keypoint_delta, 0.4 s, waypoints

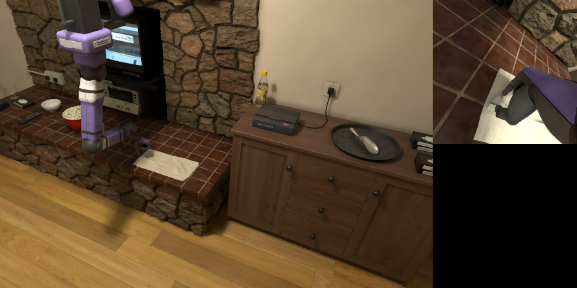R -464 1188 1628, -12 98 -16, 55 20 81, 11, tips 15 25 121, 15 66 123, 6 36 86, -9 31 77, -18 32 69. Base. Camera 1241, 2 56 83, 100 -3 0

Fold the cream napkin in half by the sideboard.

R504532502493497493499500499t500500501i500504500m500500501r500500501l500500501 B500500500
